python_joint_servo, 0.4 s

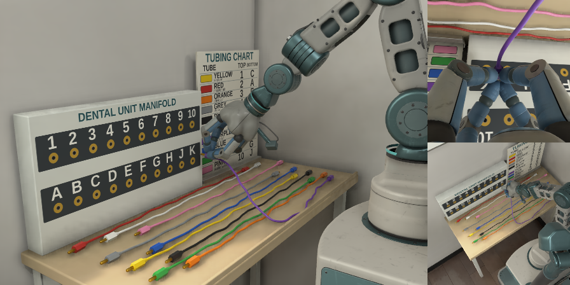R joints 78 -85 7 132 -1 -4 -46, 555 -100 950, 69 10 -71, 40 77 50, 5, tips 0 -15 155, 14 0 155, 0 10 152, -8 0 152. Torso joints 561. Camera -70 745 1212, 58 -79 -23, -81 -59 -1
arm.servo_j([1.366, -1.488, 0.128, 2.299, -0.019, -0.062, -0.801])
arm.gripper.move(0.005)
arm.move_thumb(0.000, -0.015, 0.155)
arm.move_index(0.014, 0.000, 0.155)
arm.move_middle(0.000, 0.010, 0.152)
arm.move_ring(-0.008, 0.000, 0.152)
torso.move(0.561)

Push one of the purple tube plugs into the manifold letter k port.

arm.servo_j([1.283, -1.470, 0.248, 2.267, 0.133, -0.143, -0.638])
arm.gripper.move(0.000)
arm.move_thumb(0.000, 0.005, 0.143)
arm.move_index(-0.015, 0.000, 0.134)
arm.move_middle(0.000, -0.012, 0.136)
arm.move_ring(0.013, 0.000, 0.136)
